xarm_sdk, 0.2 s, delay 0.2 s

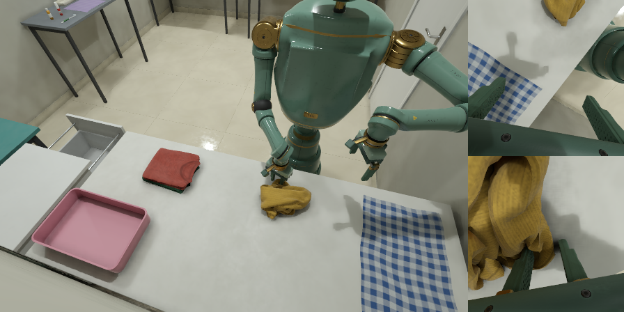R 363 -74 15, 1 2 -100, -37 -93 -2, 36. L 369 197 261, -1 0 -100, -93 -36 0, 110. Base. Camera 993 -38 964, -58 -23 -78, -32 95 -3
right.set_servo_cartesian([363.2, -74.1, 15.1, -178.8, -0.2, -21.8])
right.set_gripper_position(280)
left.set_servo_cartesian([368.9, 196.7, 261.2, 179.7, 0.3, -69.0])
left.set_gripper_position(850)
base.move(0.0, 0.0, 0.0)

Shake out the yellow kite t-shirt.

right.set_servo_cartesian([363.4, -74.8, 12.8, -178.9, 0.3, -21.8])
right.set_gripper_position(226)
left.set_servo_cartesian([369.3, 196.6, 261.2, 179.7, 0.3, -69.0])
